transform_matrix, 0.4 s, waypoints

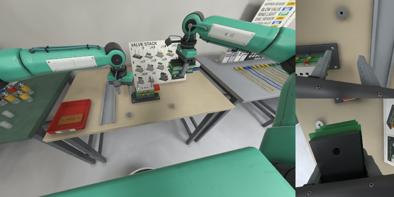R 576 -288 203, -1 0 -100, 100 0 -1, 56. L 544 31 125, 5 -1 -100, 26 97 0, 50. Base. Camera 134 -17 498, 67 -13 -73, -19 -98 0
right matrix: 0.001 1.000 -0.008 0.576 1.000 -0.001 0.000 -0.288 0.000 -0.008 -1.000 0.203; gripper: 0.056
left matrix: -0.965 0.258 0.054 0.544 0.257 0.966 -0.014 0.031 -0.056 0.001 -0.998 0.125; gripper: 0.050
base: 0.000 0.000 0.000

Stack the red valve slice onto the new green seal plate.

right matrix: -0.006 1.000 -0.006 0.592 1.000 0.006 0.005 -0.197 0.005 -0.006 -1.000 0.203; gripper: 0.046
left matrix: -0.823 -0.567 0.017 0.500 -0.567 0.824 0.016 0.039 -0.023 0.003 -1.000 0.120
